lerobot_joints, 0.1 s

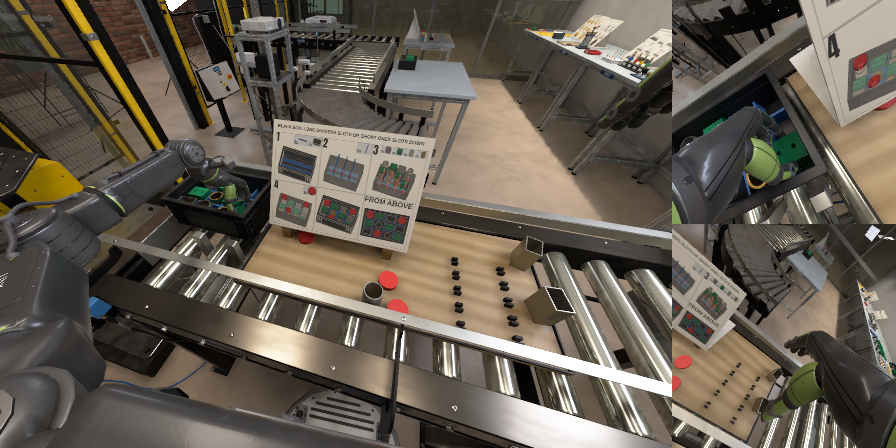R joints 139 64 -92 108 -82 97 -136, 404 -293 435, 0 0 -100, 100 0 0, 96, tips 15 -12 123, 21 106 124, 4 106 125, -13 107 122, -28 104 102. L joints 72 56 -73 65 89 -68 3, 557 397 69, -31 -14 -94, -95 13 29, 24, tips 15 -20 124, 15 -73 125, 6 -45 63, -11 -43 56, -22 -42 50. Torso joints 462. Base. Head 10 47. Camera 102 14 558, 67 12 -73, 17 -98 0
{"right_j1.pos": 139.5, "right_j2.pos": 64.1, "right_j3.pos": -91.9, "right_j4.pos": 107.6, "right_j5.pos": -82.0, "right_j6.pos": 97.2, "right_j7.pos": -136.0, "right_grip.pos": 100, "right_thumb_x.pos": 15.0, "right_thumb_y.pos": -12.0, "right_thumb_z.pos": 123.1, "right_index_x.pos": 21.1, "right_index_y.pos": 105.6, "right_index_z.pos": 124.2, "right_middle_x.pos": 4.0, "right_middle_y.pos": 106.3, "right_middle_z.pos": 125.3, "right_ring_x.pos": -12.5, "right_ring_y.pos": 106.7, "right_ring_z.pos": 121.6, "right_little_x.pos": -28.1, "right_little_y.pos": 104.4, "right_little_z.pos": 102.2, "left_j1.pos": 72.3, "left_j2.pos": 56.3, "left_j3.pos": -72.6, "left_j4.pos": 65.5, "left_j5.pos": 89.1, "left_j6.pos": -67.9, "left_j7.pos": 2.8, "left_grip.pos": 25, "left_thumb_x.pos": 14.7, "left_thumb_y.pos": -19.8, "left_thumb_z.pos": 124.3, "left_index_x.pos": 15.0, "left_index_y.pos": -73.2, "left_index_z.pos": 125.2, "left_middle_x.pos": 6.4, "left_middle_y.pos": -44.9, "left_middle_z.pos": 62.5, "left_ring_x.pos": -10.5, "left_ring_y.pos": -42.6, "left_ring_z.pos": 55.7, "left_little_x.pos": -22.1, "left_little_y.pos": -41.7, "left_little_z.pos": 50.5, "t1.pos": 462.2, "forward.pos": 0.0, "left.pos": 0.0, "turn_left.pos": 0.0, "pan.pos": 10.0, "tilt.pos": 46.9}

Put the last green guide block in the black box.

{"right_j1.pos": 139.5, "right_j2.pos": 64.2, "right_j3.pos": -91.9, "right_j4.pos": 107.6, "right_j5.pos": -82.0, "right_j6.pos": 97.2, "right_j7.pos": -136.0, "right_grip.pos": 100, "right_thumb_x.pos": 14.9, "right_thumb_y.pos": -12.0, "right_thumb_z.pos": 123.1, "right_index_x.pos": 21.1, "right_index_y.pos": 105.6, "right_index_z.pos": 124.3, "right_middle_x.pos": 3.9, "right_middle_y.pos": 106.3, "right_middle_z.pos": 125.3, "right_ring_x.pos": -12.6, "right_ring_y.pos": 106.7, "right_ring_z.pos": 121.6, "right_little_x.pos": -28.2, "right_little_y.pos": 104.3, "right_little_z.pos": 102.2, "left_j1.pos": 71.8, "left_j2.pos": 56.8, "left_j3.pos": -72.5, "left_j4.pos": 66.2, "left_j5.pos": 89.1, "left_j6.pos": -67.2, "left_j7.pos": 3.6, "left_grip.pos": 9, "left_thumb_x.pos": 17.2, "left_thumb_y.pos": -41.3, "left_thumb_z.pos": 119.3, "left_index_x.pos": 17.8, "left_index_y.pos": -51.4, "left_index_z.pos": 119.4, "left_middle_x.pos": 6.4, "left_middle_y.pos": -44.4, "left_middle_z.pos": 62.8, "left_ring_x.pos": -10.8, "left_ring_y.pos": -42.9, "left_ring_z.pos": 55.6, "left_little_x.pos": -21.3, "left_little_y.pos": -40.9, "left_little_z.pos": 51.0, "t1.pos": 462.2, "forward.pos": -0.1, "left.pos": -0.1, "turn_left.pos": 0.0, "pan.pos": 10.0, "tilt.pos": 46.9}
